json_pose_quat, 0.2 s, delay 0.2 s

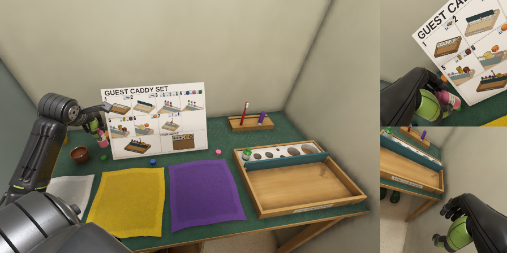R 385 -380 196, 0 -3 -100, 97 24 -1, 42, tips 15 18 124, 21 75 125, 4 75 125, -12 76 122, -28 78 109. L 316 558 163, 0 0 -100, -73 -68 0, 25, tips 15 -26 124, 21 -66 125, 4 -67 125, -12 -61 122, -28 -62 109. Base. Head 30 42. Camera 92 42 609, 64 37 -67, 50 -87 0
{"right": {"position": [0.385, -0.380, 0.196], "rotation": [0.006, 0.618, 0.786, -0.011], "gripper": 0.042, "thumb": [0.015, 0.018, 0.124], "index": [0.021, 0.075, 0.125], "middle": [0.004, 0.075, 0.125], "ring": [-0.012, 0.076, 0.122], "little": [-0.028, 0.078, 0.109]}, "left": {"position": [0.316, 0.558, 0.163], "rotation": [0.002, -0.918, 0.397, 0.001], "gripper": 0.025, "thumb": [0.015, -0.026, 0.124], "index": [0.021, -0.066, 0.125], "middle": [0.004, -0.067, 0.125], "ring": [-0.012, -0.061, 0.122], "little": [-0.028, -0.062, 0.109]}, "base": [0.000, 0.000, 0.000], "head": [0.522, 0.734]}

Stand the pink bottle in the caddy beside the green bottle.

{"right": {"thumb": [0.015, 0.017, 0.124], "middle": [0.004, 0.076, 0.125]}, "left": {"position": [0.375, 0.481, 0.165], "rotation": [0.000, -0.899, 0.438, 0.001], "gripper": 0.010, "thumb": [0.016, -0.039, 0.121], "index": [0.021, -0.059, 0.123], "middle": [0.004, -0.063, 0.124]}, "head": [0.519, 0.734]}
